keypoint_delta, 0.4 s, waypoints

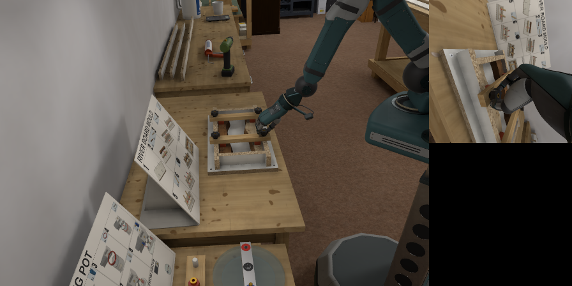R 148 669 1102, -17 89 43, -94 -1 -35, 12, tips 15 28 124, 17 65 125, 7 44 70. Base. Camera 732, -4 54 84, 100 7 0

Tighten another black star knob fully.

R486492516516515461537515476t503527490i503474490m500500496 B500500500
